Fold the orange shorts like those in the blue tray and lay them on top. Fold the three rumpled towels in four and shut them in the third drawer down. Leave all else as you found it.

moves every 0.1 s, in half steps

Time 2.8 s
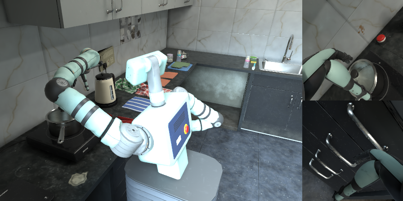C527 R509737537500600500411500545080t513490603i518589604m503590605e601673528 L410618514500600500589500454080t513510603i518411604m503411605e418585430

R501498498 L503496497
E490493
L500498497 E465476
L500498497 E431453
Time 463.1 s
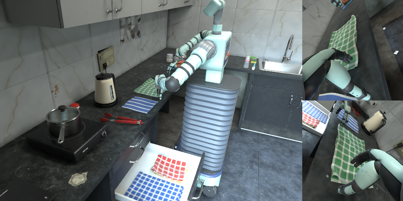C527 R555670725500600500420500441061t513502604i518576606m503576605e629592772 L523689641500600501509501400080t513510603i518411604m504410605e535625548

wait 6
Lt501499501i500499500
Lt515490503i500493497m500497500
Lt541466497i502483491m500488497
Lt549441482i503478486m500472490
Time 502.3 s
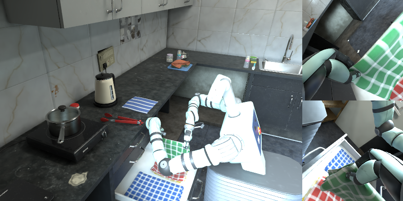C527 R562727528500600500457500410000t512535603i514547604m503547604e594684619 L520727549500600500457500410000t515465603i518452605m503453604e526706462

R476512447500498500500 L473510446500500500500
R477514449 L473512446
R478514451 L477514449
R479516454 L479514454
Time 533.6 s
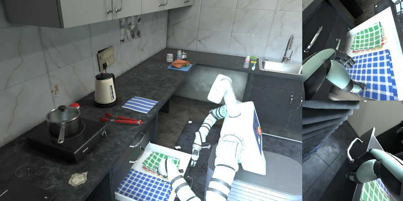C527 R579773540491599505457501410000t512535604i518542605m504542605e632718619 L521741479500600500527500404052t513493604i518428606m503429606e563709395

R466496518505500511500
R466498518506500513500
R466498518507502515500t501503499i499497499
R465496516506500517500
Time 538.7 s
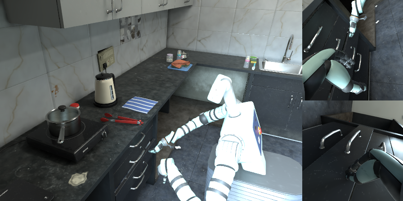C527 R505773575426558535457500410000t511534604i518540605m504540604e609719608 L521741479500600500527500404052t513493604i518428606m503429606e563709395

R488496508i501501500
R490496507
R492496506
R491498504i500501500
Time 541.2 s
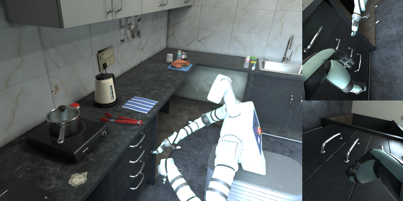C527 R512773572427559535456499410000t511533604i518540605m504540605e614722609 L521741479500600500527500404052t513493604i518428606m503429606e563709395

R543490489486512489500t500499500i501507502m500504501
R550486495485512487500t500492500i502512501m500510501
R555484499485512487500t500497500i500508501m500504500
R559480504484512485500t500493500i500511500m500507500
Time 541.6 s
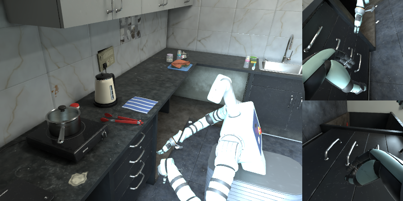C527 R523771571437570534447494415006t511529604i519549606m504547605e622723612 L521741479500600500527500404052t513493604i518428606m503429606e563709395

R563476509483514486500t501498500i499504500m500503500
R569474511483514486500t501493500i499507499m500508500
R569472512484512485500t501498500i499501499m500503500
R569470517485512487500t500493500i500506499m500508500
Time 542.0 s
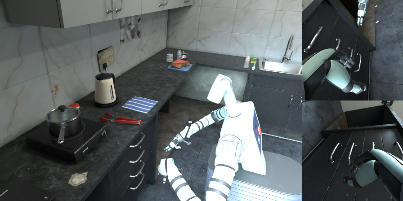C527 R539766574449580531438490422017t512524604i518555605m504553605e634720618 L521741479500600500527500404052t513493604i518428606m503429606e563709395

R571470521485512487500t500497500i500503500m500503500
R571470521484512485500t500493500i500507500m500508500
R571470521484514485500t501498500i499502500m500503500
R567470522484514485500t501493500i499507500m500507500
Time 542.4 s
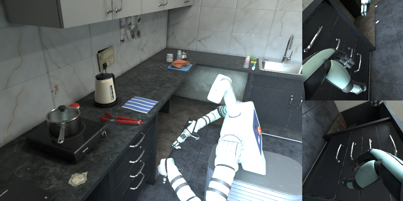C527 R555760578460588525430488430028t512519604i518560605m504560605e646713624 L521741479500600500527500404052t513493604i518428606m503429606e563709395

R565470521484512485500t500497500i500502500m500502500
R560472521484512485500t500493500i500507500m500507500
R555474519484514485500t500498500i500502500m500502500
R549476517484514485500t500493500i500507500m500507500
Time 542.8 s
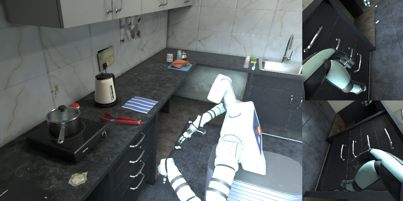C527 R568754581473595517422488439039t513513604i518566605m503566605e656701629 L521741479500600500527500404052t513493604i518428606m503429606e563709395

R544480515484512485500t500498500i500502500m500502500
R534482513484512485500t500493500i500507500m500507500
R526486510485512487500t500489500i500510500m500510500
R515492504490508492500t500488500i500512500m500512500
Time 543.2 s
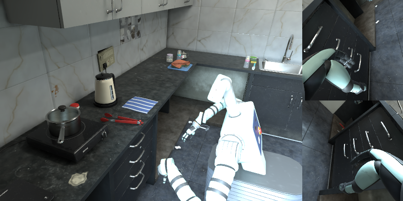C527 R576751584483598508416490447058t512504604i518575606m503575605e661691632 L521741479500600500527500404052t513493604i518428606m503429606e563709395

hold
hold
hold
L502496499
R503490501 L502490499e495486498
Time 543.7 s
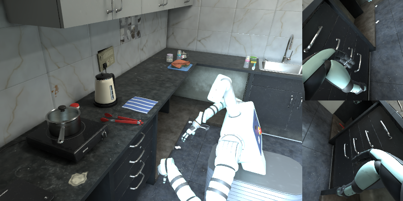C527 R576751584484598507415490448070t512498604i518581605m503581605e661690632 L521741479500600500527500404052t513493604i518428606m503429606e563709395

R501480502501500502500e499486498 L502482499e490464493
R502472499e500480496 L502472499501500502500e492450493
R502466499e501474493 L502466499e496444495
R502460499501500502500e502466490 L502458499e497438497
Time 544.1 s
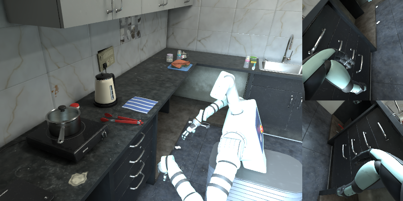C527 R575745584483598507415490448070t512498604i518581605m503581605e662685632 L521735479499600501527501404052t513493604i518428606m503429606e562698393

R502454499e502460490 L502452499e496434500
R502446499e501454493 L502448499e496432500
R502448499e501452493 L502448499e497434499
R500452500e500456491 L502450499501500502500e501442502
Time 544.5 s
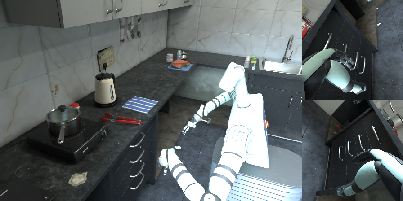C527 R575734584483598508415489448070t512498604i518581605m503581605e663674630 L521724479499600501527501404052t513493604i518428606m503429606e561683392

R502456499e502460490 L500456500e503450503
R502458499e502460490 L502458499e502454505
R502456499e500460491 L502458499e502454505
R502460499e500460491 L502460499e502456505
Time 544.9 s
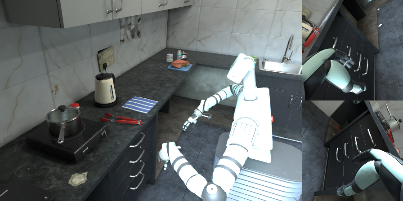C527 R575725584483598508415489448070t512498604i518581605m503581605e664665628 L521715479498600501527501404052t513493604i518428606m503429606e562671392

R502460499e500460491 L502458499e502456505
R502460499e500460491 L502458499e502456505
R502456499e500458491 L502456499e502456505
R502458499e500458491 L502458499e502458505
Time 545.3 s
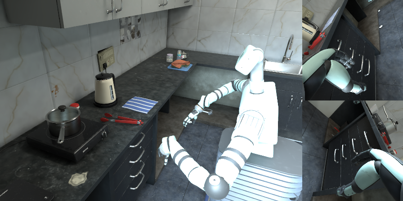C527 R576716584483598508415489448070t512498604i518581605m503581605e665655626 L521706479498600501527501404052t513493604i518428606m503429606e563661393

R500458500e499458492 L502458499e502456505
R502458499e499460492 L502460499e502458505
R502460499e501460493 L502460499e502460505
R502462499e499462492 L502462499e502460505
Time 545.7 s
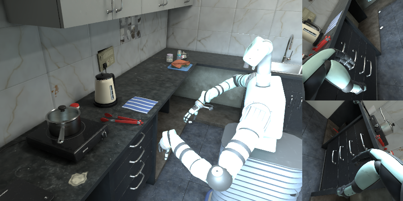C527 R575708584483598508415489448070t512498604i518581605m503581605e665646624 L521697479498600501527501404052t513493604i518428606m503429606e564651394

R502460499e499460494 L502460499e501458506
R502460499e499460494 L500460500499500498500e501460506
R502460499e499460494 L502460499e501460506
R502462499e499462494 L502460499e504460505
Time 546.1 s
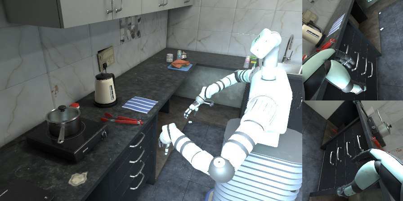C527 R575699584483598508415489448070t512498604i518581605m503581605e665637623 L521689479499600501527501404052t513493604i518428606m503429606e565642395

R502458499e499460494 L502458499e502458505
R502458499e499460494 L502460499e502458505
R502460499e498460495 L503460501e502458505
R503460501499500498500e498460495 L502460499e502458505
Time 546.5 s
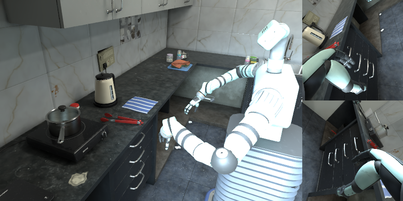C527 R575691584483598508415489448070t512498604i518581605m503581605e666627621 L521680479499600501527501404052t513493604i518428606m503429606e565632395

R502460499e498458495 L502460499e502458504
R502460499e498460495 L502460499e502458504
R502462499e499460494 L502460499e500458504
R504466498e498462495 L502466499e501460506
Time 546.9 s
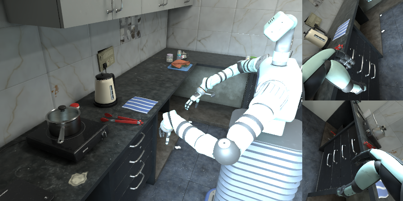C527 R575682584484598507415490448070t512498604i518581605m503581605e666618620 L521672479500600501527501404052t513493604i518428606m503429606e566622396

R502472499e497468493 L502472499e501466506
R502480499e498478495 L502480499e500474504
Le497486503
L500496500499500498500
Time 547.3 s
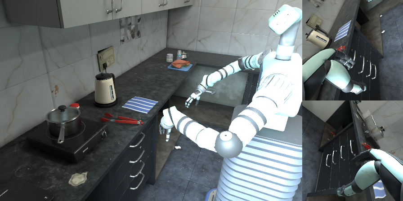C527 R576679584484598507415490448070t512498604i518581605m503581605e665613619 L521669479500600500527501404052t513493604i518428606m503429606e566616396

hold
L502494499
hold
hold
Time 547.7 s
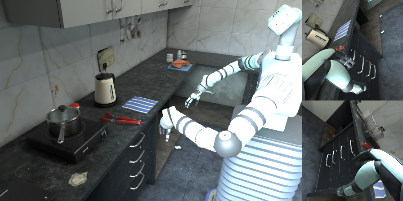C527 R576679584484598507415490448070t512498604i518581605m503581605e666613619 L521669479500600500527500404052t513493604i518428606m503429606e566616396

hold
hold
hold
hold
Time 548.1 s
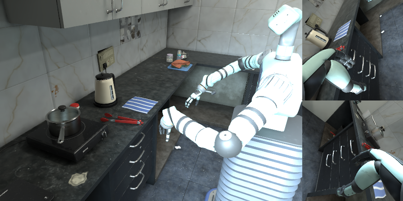C527 R576679584484598507415490448070t512498604i518581605m503581605e666613619 L521669479500600500527500404052t513493604i518428606m503429606e566616396

hold
hold
hold
hold
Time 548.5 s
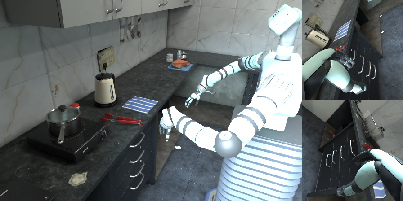C527 R576679584484598507415490448070t512498604i518581605m503581605e666613619 L521668479500600500527500404052t513493604i518428606m503429606e566616396

done
